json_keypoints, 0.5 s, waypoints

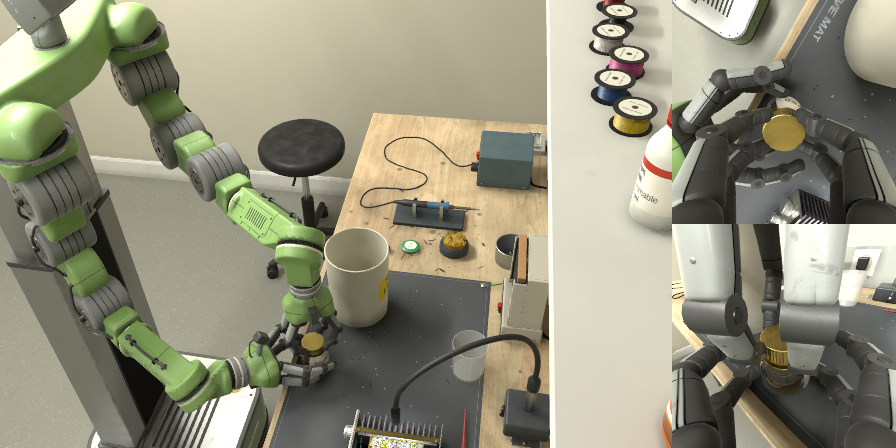R 537 -205 33, 73 64 -23, 66 -75 0, 106, tips 18 -62 147, 18 60 147, -18 33 149, -18 -30 148. L 537 -206 62, 1 0 -100, 86 51 1, 21, tips 19 18 145, 18 -19 145, -18 -21 145, -18 20 145. Camera 829 -1019 1119, -20 72 -66, 97 22 -6
{"right": {"points": [449.2, -282.1, 60.5, 495.9, -157.8, 33.2, 578.9, -252.8, 33.7], "thumb": [18.4, -62.0, 146.8], "index": [18.4, 60.1, 147.1], "middle": [-18.4, 33.4, 148.5], "ring": [-18.4, -30.0, 148.0]}, "left": {"points": [536.5, -206.5, 181.6, 554.9, -196.1, 61.7, 519.7, -216.8, 61.5], "thumb": [19.1, 17.8, 144.9], "index": [18.4, -19.0, 144.8], "middle": [-18.4, -20.6, 144.9], "ring": [-18.4, 20.0, 145.1]}}

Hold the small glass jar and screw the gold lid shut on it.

{"right": {"points": [450.3, -281.4, 59.8, 497.1, -156.9, 32.8, 580.0, -252.4, 33.0], "thumb": [18.4, -61.5, 146.9], "index": [18.4, 60.5, 147.0], "middle": [-18.4, 20.8, 146.5], "ring": [-18.4, -20.1, 146.1]}, "left": {"points": [536.0, -204.8, 171.8, 546.6, -211.5, 51.7, 524.5, -198.0, 51.8], "thumb": [16.3, -4.4, 134.8], "index": [23.4, 15.0, 126.8], "middle": [-13.4, 16.4, 124.9], "ring": [-13.4, -17.0, 124.1]}}
